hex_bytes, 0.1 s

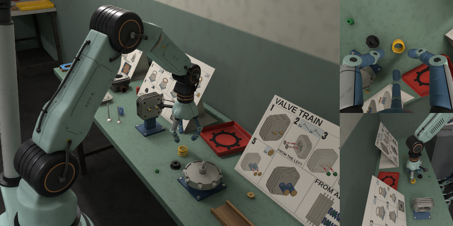R 57 678 1004, 0 100 -1, 71 1 70, 54, tips 0 -35 147, 30 17 147, -30 17 147. Base. Camera 769, 0 50 87, 100 -1 0

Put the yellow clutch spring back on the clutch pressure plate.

7FC80B8728008037D89F6800800800800800800800800800800800800
